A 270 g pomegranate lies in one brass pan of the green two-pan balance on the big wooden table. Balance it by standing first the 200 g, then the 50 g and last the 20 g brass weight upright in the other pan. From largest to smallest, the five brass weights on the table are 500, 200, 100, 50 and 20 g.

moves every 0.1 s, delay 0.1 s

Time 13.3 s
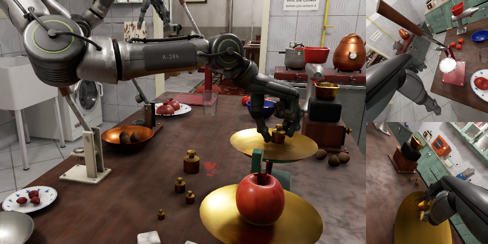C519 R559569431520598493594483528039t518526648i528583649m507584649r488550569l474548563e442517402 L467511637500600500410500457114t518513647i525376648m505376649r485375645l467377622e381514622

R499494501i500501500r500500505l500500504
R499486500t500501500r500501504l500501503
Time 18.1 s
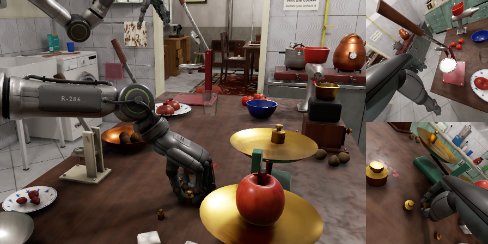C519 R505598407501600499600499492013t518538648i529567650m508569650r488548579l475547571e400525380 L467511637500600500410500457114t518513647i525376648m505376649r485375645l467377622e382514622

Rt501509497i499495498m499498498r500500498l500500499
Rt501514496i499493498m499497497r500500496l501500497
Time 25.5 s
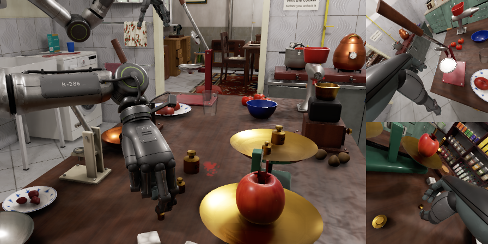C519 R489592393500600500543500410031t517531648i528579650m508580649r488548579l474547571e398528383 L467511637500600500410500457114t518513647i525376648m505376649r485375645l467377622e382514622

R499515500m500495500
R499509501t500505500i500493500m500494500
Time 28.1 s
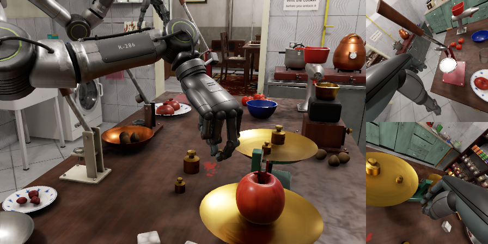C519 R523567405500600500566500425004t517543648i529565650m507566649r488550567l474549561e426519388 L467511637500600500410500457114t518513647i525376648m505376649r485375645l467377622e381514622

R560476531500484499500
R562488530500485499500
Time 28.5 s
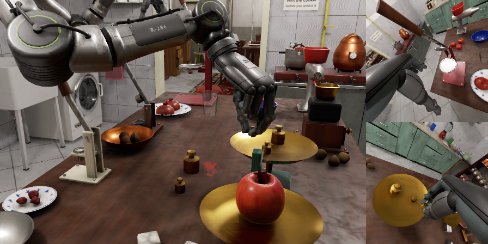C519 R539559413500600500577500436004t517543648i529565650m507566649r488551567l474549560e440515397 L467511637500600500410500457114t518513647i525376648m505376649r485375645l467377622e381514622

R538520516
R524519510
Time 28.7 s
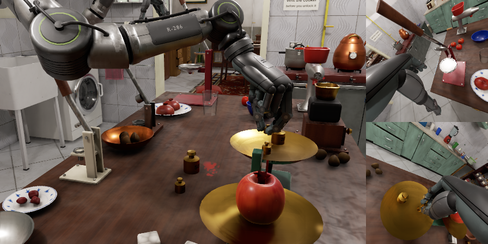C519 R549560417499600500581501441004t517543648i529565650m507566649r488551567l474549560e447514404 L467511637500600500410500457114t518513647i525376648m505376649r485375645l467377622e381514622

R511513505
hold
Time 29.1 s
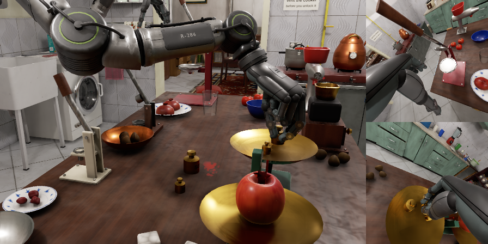C519 R557566421500600500582501443004t517543648i529565650m507566649r488551567l474549560e451514411 L467511637500600500410500457114t518513647i525376648m505376649r485375645l467377622e381514622

hold
hold
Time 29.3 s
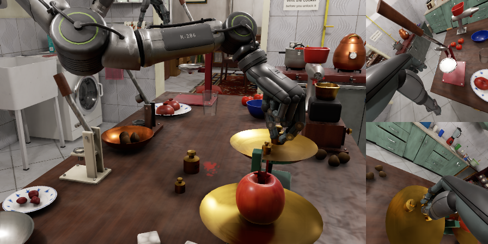C519 R557566421500600500582500443004t517543648i529565650m507566649r488551567l474549560e451514411 L467511637500600500410500457114t518513647i525376648m505376649r485375645l467377622e381514622

R498502500499500498500
R497505500498500496500
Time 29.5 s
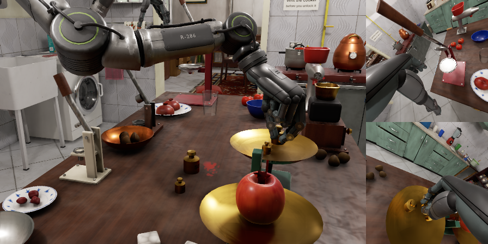C519 R557566421500600500583500444004t517543648i529565650m507566649r488551567l474549560e451514411 L467511637500600500410500457114t518513647i525376648m505376649r485375645l467377622e381514622

R497509500498500495500
R497510500498500495500
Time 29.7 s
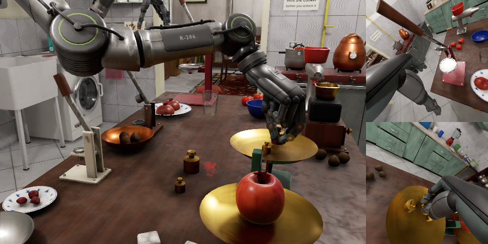C519 R557567421501600500583499444004t517543648i529565650m507566649r488551567l474549560e450514411 L467511637500600500410500457114t518513647i525376648m505376649r485375645l467377622e381514622

R498510500499500496500
R499510500
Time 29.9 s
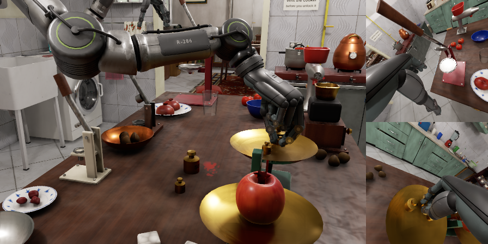C519 R557569421504600499583496444004t517543648i529565650m507566649r488551567l474549560e449516412 L467511637500600500410500457114t518513647i525376648m505376649r485375645l467377622e381514622

R499509500
R498508501t502509497i498493497m500496498
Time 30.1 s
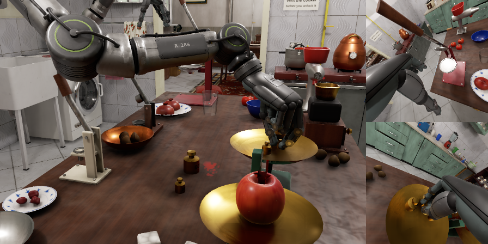C519 R557570421506600498582494444004t517543648i529565650m507566649r488551567l474549560e448517412 L467511637500600500410500457114t518513647i525376648m505376649r485375645l467377622e381514622

R498505501t501503499i499498499m500499499
R498503500t500499500i500501500m500501500
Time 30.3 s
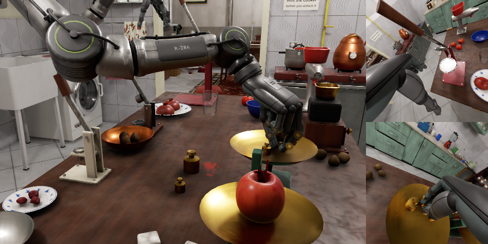C519 R557572421506600498582494444004t517543648i529564650m507566649r488551567l474549560e448517412 L467511637500600500410500457114t518513647i525376648m505376649r485375645l467377622e381514622

R498501500
Ri500501500m500501500
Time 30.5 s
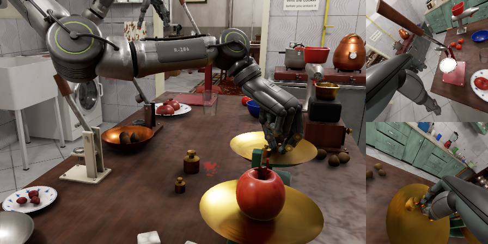C519 R557573421506600498582494444006t517542648i529565650m507566649r488551567l474549560e448518413 L467511637500600500410500457114t518513647i525376648m505376649r485375645l467377622e381514622

Rt500499500i500501500m500501500
Rt500497500i500503500m500503500
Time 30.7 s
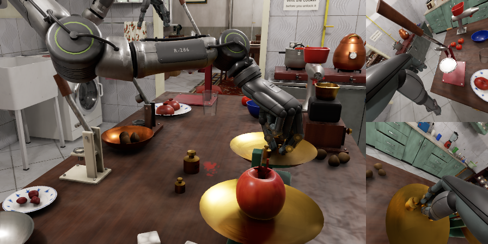C519 R557573421506600498582494444008t517541648i529566650m507567649r488551567l474549560e447518413 L467511637500600500410500457114t518513647i525376648m505376649r485375645l467377622e381514622

Rt501493500i500508500m500507500r500499502l500499502
Rt501491500i500515500m500512500r500496504l500499504
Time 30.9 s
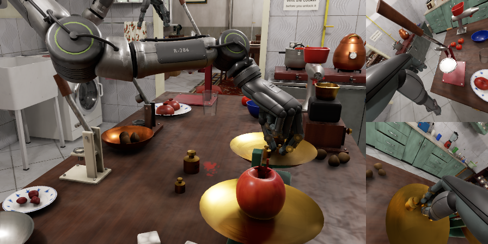C519 R557573421506600498582494444009t517540648i529567650m507568649r488551567l474549560e447518413 L467511637500600500410500457114t518513647i525376648m505376649r485375645l467377622e381514622

Rt501491500i499514498m500514499r500498507l501497505
Ri499507499m500508500r500499504l501498506
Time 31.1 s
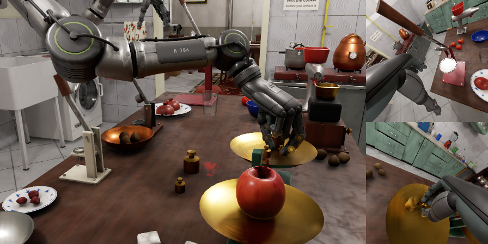C519 R557573421506600498582494444021t517535648i529574650m507574649r488549569l474548562e447518413 L467511637500600500410500457114t518513647i525376648m505376649r485375645l467377622e381514622

R499497500t500498500i499500500m500501500r500500503l500500504
R499496500t500501499i500498500r500500502l500500504
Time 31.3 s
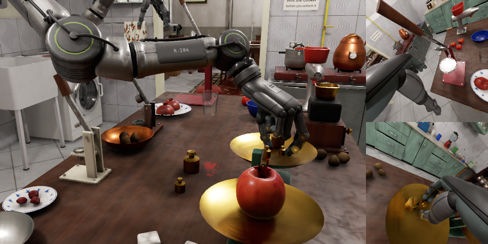C519 R557573421506600498582494444034t518531648i528582649m507582649r488548573l474547566e447518413 L467511637500600500410500457114t518513647i525376648m505376649r485375645l467377622e381514622

R499492500i500498500r500500502
R499487501t500500499i500501500r500500502
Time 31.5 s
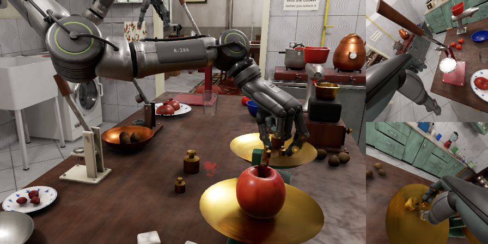C519 R557573421506600498582494444033t518530648i528581649m507581649r488548574l474547568e447518413 L467511637500600500410500457114t518513647i525376648m505376649r485375645l467377622e381514622

R497475502t500496500i500504500m500504500r500500502l501500502
R495464503t500492501i500508500m500508500r500500503
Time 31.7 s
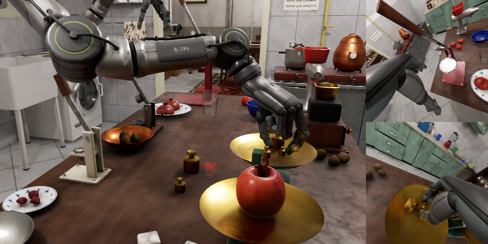C519 R557572421506600498582494444031t518532647i528580649m507580649r488548575l474547570e448517412 L467511637500600500410500457114t518513647i525376648m505376649r485375645l467377622e381514622

R490452506t500490501i500510500m500510500
R485445509t500489500i500511500m500511500
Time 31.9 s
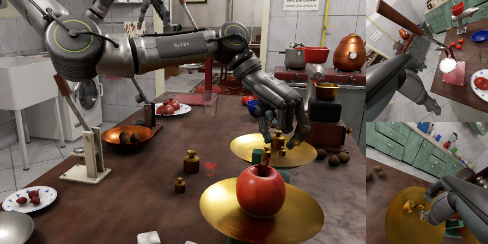C519 R557569421506600498582494444035t518529647i528582649m507582649r488548576l475547571e448517411 L467511637500600500410500457114t518513647i525376648m505376649r485375645l467377622e381514622

R480446513t500489500i500510500m500510500
R476452516
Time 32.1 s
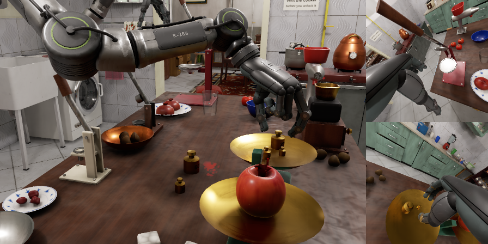C519 R556560422507600498582494443052t518521648i528591649m507591649r488548578l475547571e448515408 L467511637500600500410500457114t518513647i525376648m505376649r485375645l467377622e381514622

R476464516
R479475514500500501500
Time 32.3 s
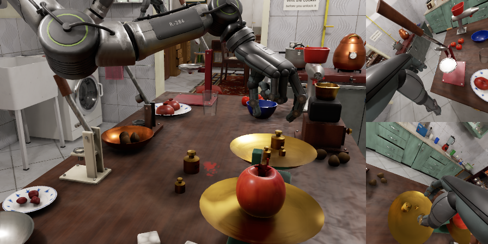C519 R552552424507600498582493444063t518515648i528596649m507596649r488548578l475547571e447514406 L467511637500600500410500457114t518513647i525376648m505376649r485375645l467377622e381514622

R485485510
hold
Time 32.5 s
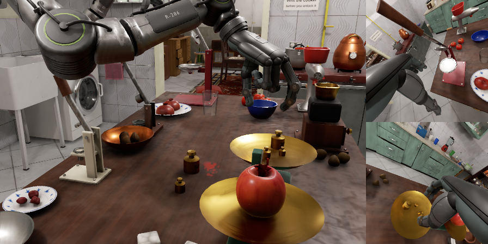C519 R549547426507600498582493443065t518514648i528597649m507597649r488548578l475547571e446514405 L467511637500600500410500457114t518513647i525376648m505376649r485375645l467377622e381514622

hold
hold
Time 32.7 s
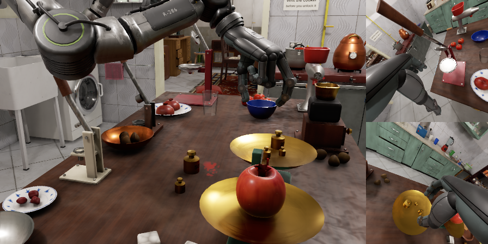C519 R547546427506600498582494443066t518514648i528597649m507597649r488548578l475547571e446514404 L467511637500600500410500457114t518513647i525376648m505376649r485375645l467377622e381514622

hold
hold
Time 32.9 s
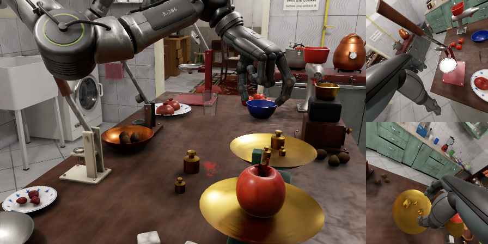C519 R547546428506600498582494443066t518514648i528597649m507597649r488548578l475547571e446514404 L467511637500600500410500457114t518513647i525376648m505376649r485375645l467377622e381514622

hold
hold
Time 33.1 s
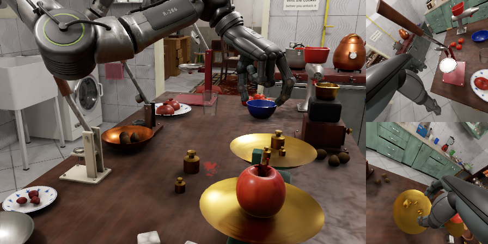C519 R547546428506600498582494444066t518514648i528597649m507597649r488548578l475547571e446514404 L467511637500600500410500457114t518513647i525376648m505376649r485375645l467377622e381514622

hold
hold
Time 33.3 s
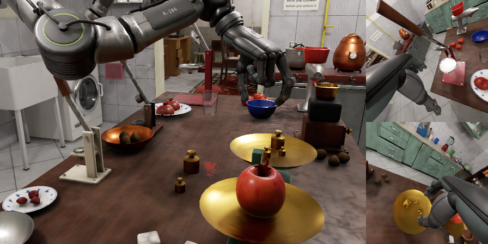C519 R547546428506600498582494444066t518514648i528597649m507597649r488548578l475547571e446514404 L467511637500600500410500457114t518513647i525376648m505376649r485375645l467377622e381514622

hold
hold
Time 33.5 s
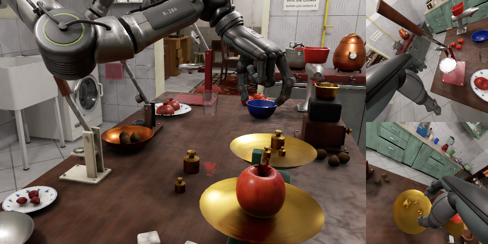C519 R547546428506600498582494444066t518514648i528597649m507597649r488548578l475547571e446514404 L467511637500600500410500457114t518513647i525376648m505376649r485375645l467377622e381514622

hold
hold
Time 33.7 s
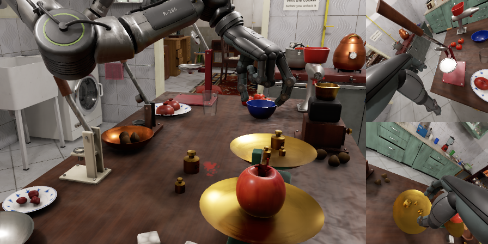C519 R547546428506600498582494444066t518514648i528597649m507597649r488548578l475547571e446514404 L467511637500600500410500457114t518513647i525376648m505376649r485375645l467377622e381514622

hold
hold
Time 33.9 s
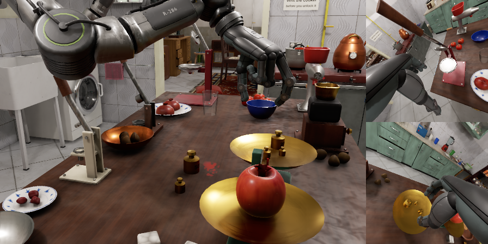C519 R547546428506600498582494444066t518514648i528597649m507597649r488548578l475547571e446514404 L467511637500600500410500457114t518513647i525376648m505376649r485375645l467377622e381514622

hold
hold
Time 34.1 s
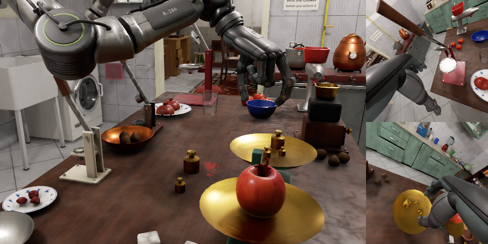C519 R547546428506600498582494444066t518514648i528597649m507597649r488548578l475547571e446514404 L467511637500600500410500457114t518513647i525376648m505376649r485375645l467377622e381514622

done
